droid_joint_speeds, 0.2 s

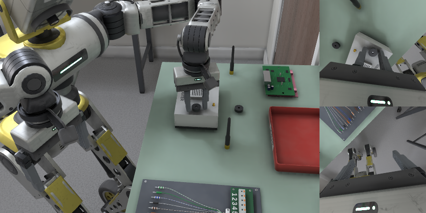R joints 132 60 -97 124 -56 102 -113, 301 -221 213, 0 0 -100, 0 -100 0, 110. L joints 87 52 -77 122 -86 100 -158, 362 182 76, 0 0 -100, -76 -66 0, 34. Torso joints 286. Base. Camera 733 -459 725, -46 60 -66, 82 56 -7

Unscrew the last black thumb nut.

[0.00, 0.00, 0.00, 0.00, 0.00, 0.00, 0.00, 0.00, 0.00, 0.00, 0.00, 0.00, 0.00, 0.00, 0.00, 0.83, 0.000, 0.000, 0.000, 0.00]
